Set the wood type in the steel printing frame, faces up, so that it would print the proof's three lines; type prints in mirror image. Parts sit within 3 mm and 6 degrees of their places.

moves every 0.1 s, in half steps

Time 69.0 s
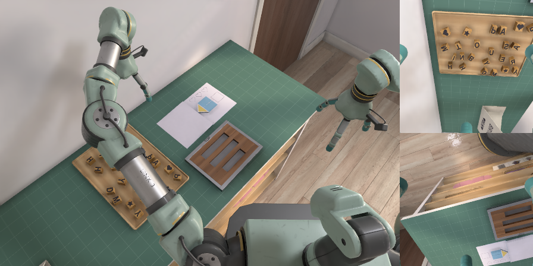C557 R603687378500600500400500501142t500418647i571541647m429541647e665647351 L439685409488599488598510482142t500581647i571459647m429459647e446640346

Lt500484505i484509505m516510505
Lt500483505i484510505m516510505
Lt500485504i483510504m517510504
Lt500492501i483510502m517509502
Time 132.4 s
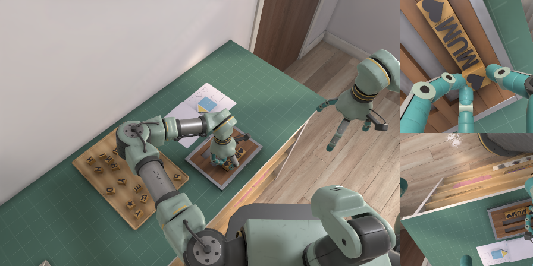C557 R603687378500600500400500501142t500418647i571541647m429541647e665647351 L522753383510599494573488433019t500534647i507495647m493495647e453680360

L500504500
L498500500502500500500
L500498498509500508500
L503498495515500515500
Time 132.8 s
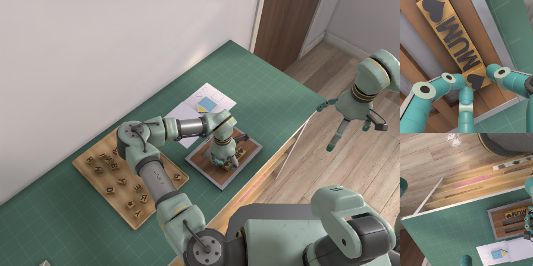C557 R603687378500600500400500501142t500418647i571541647m429541647e665647351 L522754383509599495573490433019t500535647i507495647m493495647e454681360

L506502493515500515500
L503506495510500510500
L499508496505500505500
hold
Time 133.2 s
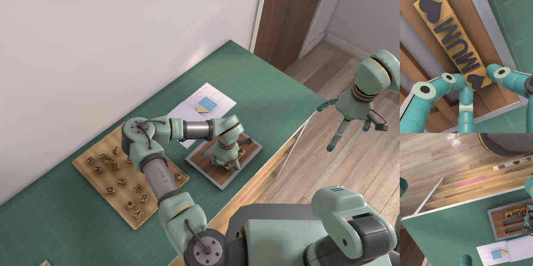C557 R603687378500600500400500501142t500418647i571541647m429541647e665647351 L523755383501600502573500432019t500535647i507495647m493495647e456679362

L496502499
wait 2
L498498500
hold
Lt500507500i502499500m498499500
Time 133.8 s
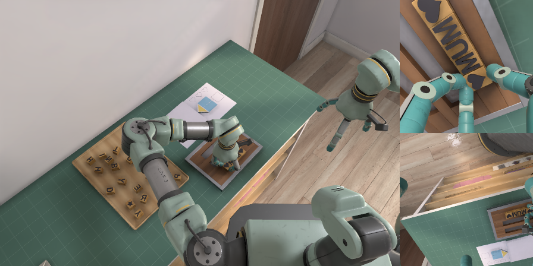C557 R603687378500600500400500501142t500418647i571541647m429541647e665647351 L523756383501600502573500432019t500535647i507495647m493496647e457680362

Li503498500m497498500
Lt500507500
Lt500506499
Lt500501500i501500500m499500500
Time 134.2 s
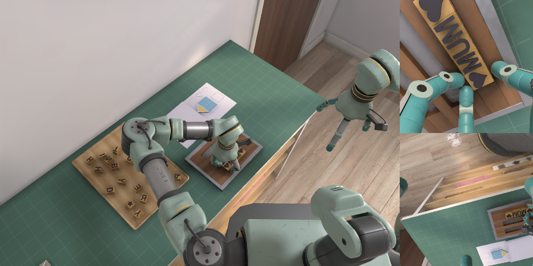C557 R603687378500600500400500501142t500418647i571541647m429541647e665647351 L522756383501600502573500432028t500543647i510494647m490494646e456680362

Lt500498500
Lt500496500
Lt500497500
hold
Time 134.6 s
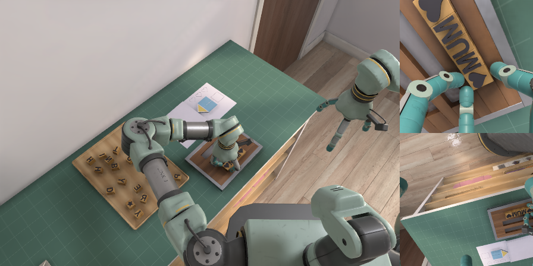C557 R603687378500600500400500501142t500418647i571541647m429541647e665647351 L522756383501600502573500432026t500540646i510494647m490494646e456679362

hold
L500488498
L501476496
L500462498
L498458498500498500500
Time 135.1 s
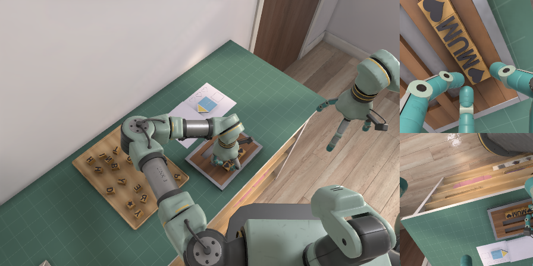C557 R603687378500600500400500501142t500418647i571541647m429541647e665647351 L522752383501600502573500432026t500540646i510494647m490494646e456678362

L490456498500490500500
L480460496500476500500
L462470496500454500500
L442482496500430500500
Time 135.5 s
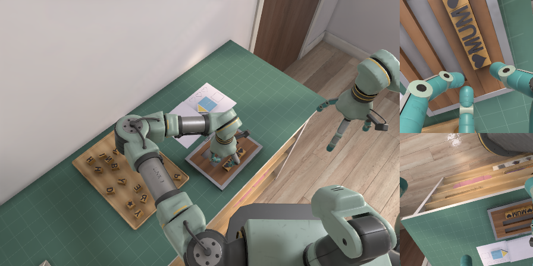C557 R603687378500600500400500501142t500418647i571541647m429541647e665647351 L518746383501600502584501446026t500540646i510494647m490494646e453674360

L421492498500406498500
L405496496500386498500
L399498495502376498500
L395498494502372500500
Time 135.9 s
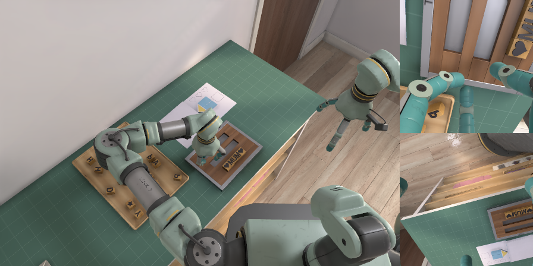C557 R603687378500600500400500501142t500418647i571541647m429541647e665647351 L503746383500600503600499509026t500540646i510494647m490494646e441677351

L395498494502372500500
L395496496500372500500
L396496497500372500500
L396496497500372498500
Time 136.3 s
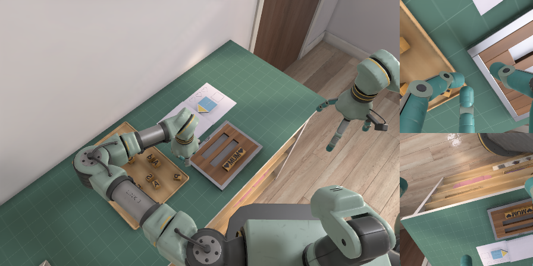C557 R603687378500600500400500501142t500418647i571541647m429541647e665647351 L484745382498600503565499576026t500540646i510494647m490494646e431679339

L396498497502372498500
L396498497502372498500
L396498497502372500500
L396496497500372500500
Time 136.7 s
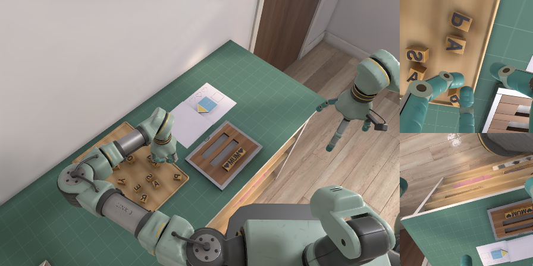C557 R603687378500600500400500501142t500418647i571541647m429541647e665647351 L466745382498600502494498600026t500540646i510494647m490494646e423681328

L396496497500372498500
L396496497500372498500
L397500495502372498500
L397500495502372498500
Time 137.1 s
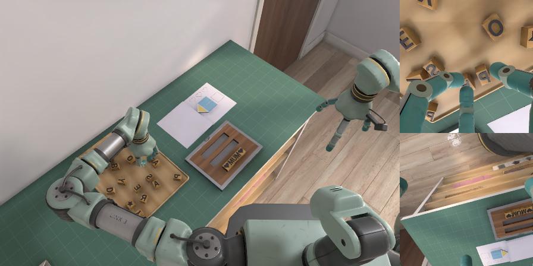C557 R603687378500600500400500501142t500418647i571541647m429541647e665647351 L448746381498600500426498567026t500540646i510494647m490494646e419682318

L399504495502374498500
L403506496500378498500
L413508496500390498500
L425508499502406498500
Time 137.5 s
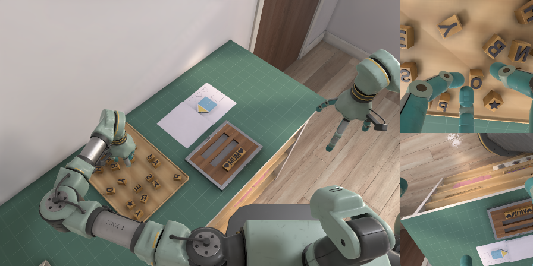C557 R603687378500600500400500501142t500418647i571541647m429541647e665647351 L431747381500600500400500503026t500540646i510494647m490494646e416683312

L441510498502428500500
L458510497502446500500
L476506497500466500500
L488502498500482500500
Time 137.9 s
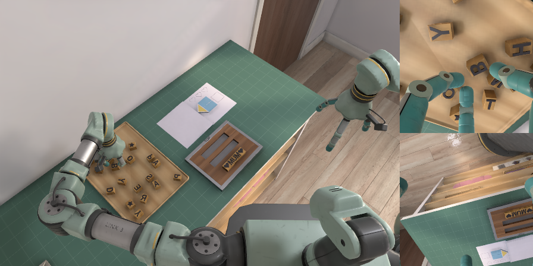C557 R603687378500600500400500501142t500418647i571541647m429541647e665647351 L423749381500600500404500471026t500540646i510494647m490494646e416683310

hold
L500498498
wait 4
L505496497
hold
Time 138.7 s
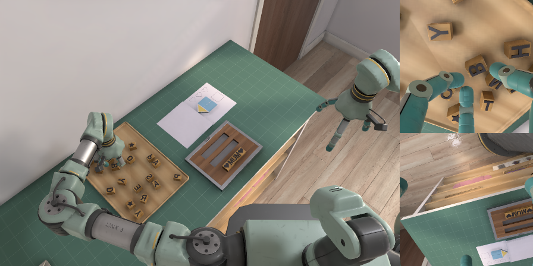C557 R603687378500600500400500501142t500418647i571541647m429541647e665647351 L423749381500600500405500470026t500540646i510494647m490494646e416683310

hold
hold
L502508498500504500500
L502520498500508500500e504504511
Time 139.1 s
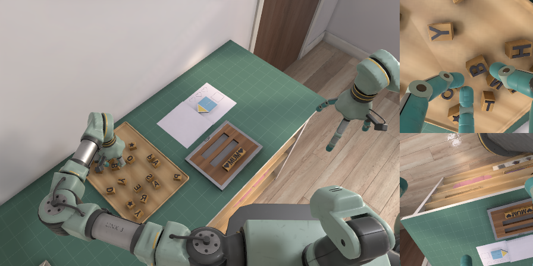C557 R603687378500600500400500501142t500418647i571541647m429541647e665647351 L423750381500600500404500471026t500540646i510494647m490494646e416684310

L502528498e504504511
L500528500
L502522498
L502516498
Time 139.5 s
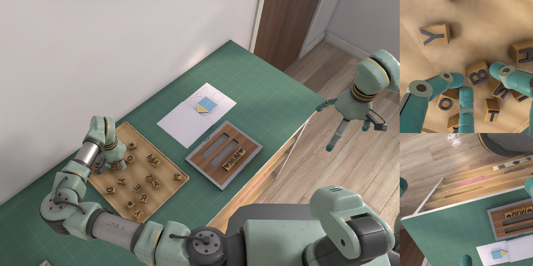C557 R603687378500600500400500501142t500418647i571541647m429541647e665647351 L423755381500600500404500474026t500540646i510494647m490494646e416684311

hold
hold
hold
Lt500494500i497502500m503502500
hold
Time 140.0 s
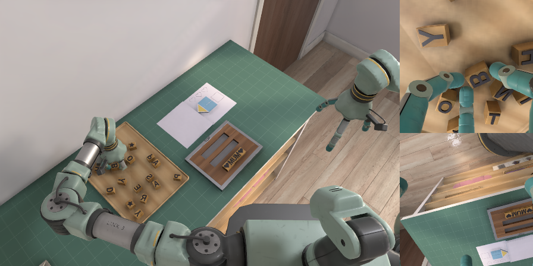C557 R603687378500600500400500501142t500418647i571541647m429541647e665647351 L423756381500600500404500474025t500539646i510494647m490494646e416685311

hold
Lt500495500i497502499m503502500
Lt500493500i497503499m503502500
Lt500492500i496504498m503502500
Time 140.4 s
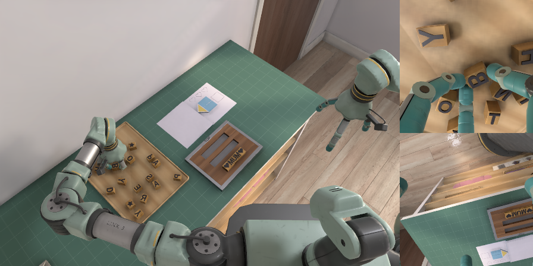C557 R603687378500600500400500501142t500418647i571541647m429541647e665647351 L423756381500600500404500474020t500535647i508495647m492495648e416685311

Lt500491498i496505497m504503498
Lm505505497
Lt500493498i497506497m503505498
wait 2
L500488498
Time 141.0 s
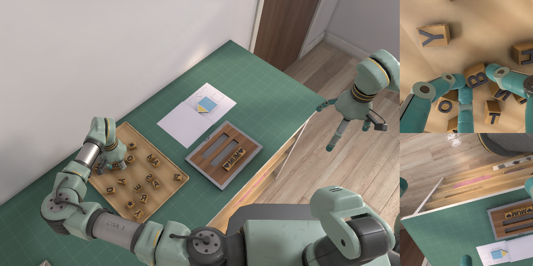C557 R603687378500600500400500501142t500418647i571541647m429541647e665647351 L423756381500600500404500474019t500535647i508495647m493495648e416685311

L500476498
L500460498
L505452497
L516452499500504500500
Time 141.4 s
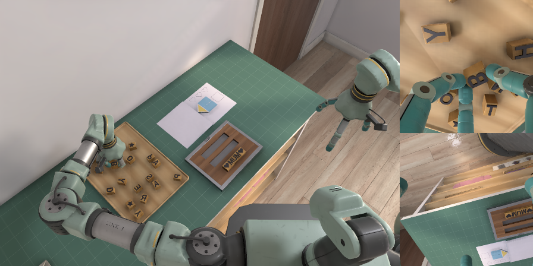C557 R603687378500600500400500501142t500418647i571541647m429541647e665647351 L423751381500600500404500474019t500535648i508495647m493495648e416683311

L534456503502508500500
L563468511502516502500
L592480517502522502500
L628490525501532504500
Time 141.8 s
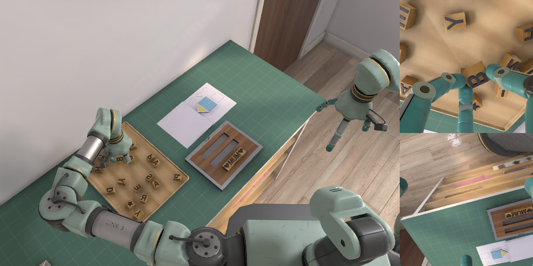C557 R603687378500600500400500501142t500418647i571541647m429541647e665647351 L432746383499600501402499481019t500535648i508495647m493495648e417682313

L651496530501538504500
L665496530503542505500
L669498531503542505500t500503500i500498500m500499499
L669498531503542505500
